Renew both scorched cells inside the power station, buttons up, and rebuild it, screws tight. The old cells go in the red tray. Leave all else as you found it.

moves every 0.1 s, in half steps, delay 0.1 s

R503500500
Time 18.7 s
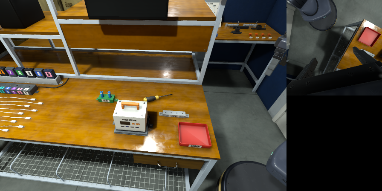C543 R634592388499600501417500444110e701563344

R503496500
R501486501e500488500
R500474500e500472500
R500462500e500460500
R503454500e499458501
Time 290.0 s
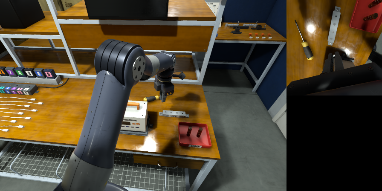C543 R521642398500600499543500410008e488547332

R401452496500460503500
R398462496501458501500
R395470496500458500500
R395476496500460500500
R398478496499460501500
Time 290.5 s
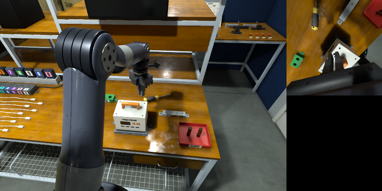C543 R491631397500600499576499435008e470536324

R398478496500460503500
R406492495500464503500
R429514494500470500500
R456532498500474500500
R477542498501478501500
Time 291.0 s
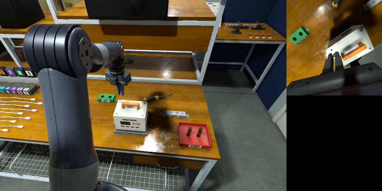C543 R470631397501600499592499461008e462534321

R491536498501486501500
R500518497500494500500
hold
hold
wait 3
R503498500
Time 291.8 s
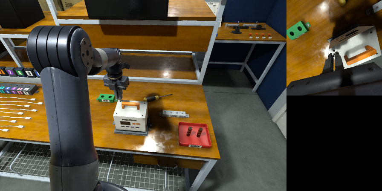C543 R468637397500600499595499469008e461536324

hold
hold
hold
R501510499
R503520500
R503520500
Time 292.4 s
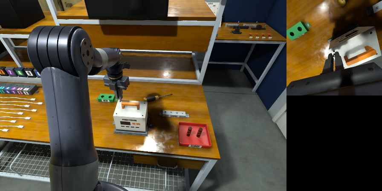C543 R468638397500600499595499469008e462537325

R501514499
R501512499
R501510499
R501506499
hold
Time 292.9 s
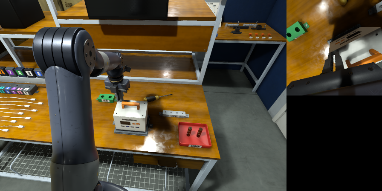C543 R468642397500600499595499469008e462538327

hold
R503500497500508500500
R503500497500550500500
R503500497500594500500
R503500497500616500500
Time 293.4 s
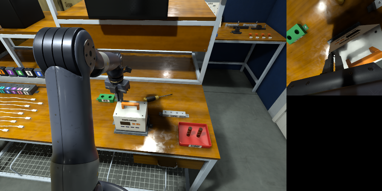C543 R468642397500600499584500446008e462538327

R501500499499618499500
R501500499499622499500
R501500499500620497500
R501500499500618497500
R501500499500620500500
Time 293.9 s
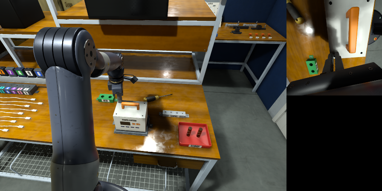C543 R468642397499600500489500401008e462537326

R500500500500620500500
R501500501501620499500
R501500501500620497500
R503500500501620499500
R503500500501618499500
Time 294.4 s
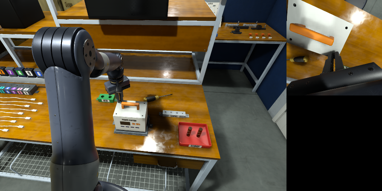C543 R468642397500600500406500467008e462537326

R503500500501620499500
R503500500500618500500
R503500500500620500500
R504500501500622497500
R506500500500622497500
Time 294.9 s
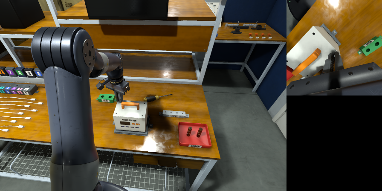C543 R468642397500600501429499570008e462537326

R504500498501618499500
R504500498501620499500
R506500497500622497500
R506500497499620499500
R506500497499620499500
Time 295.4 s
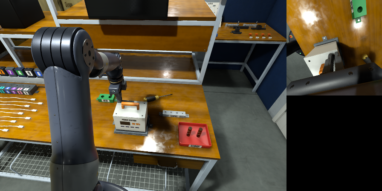C543 R468642397501600500533500594008e462537327

R506500497500618497500
R506500497500620497500
R504500496499612499500
R504500496499572499500
R504500496499526499500
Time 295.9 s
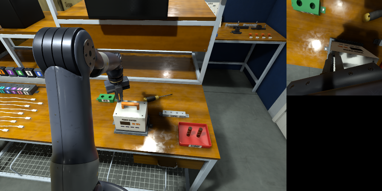C543 R468643398500600499597500526008e462538327

hold
hold
R504500496500450500510
R504500496500400500507
R503500497500380500500
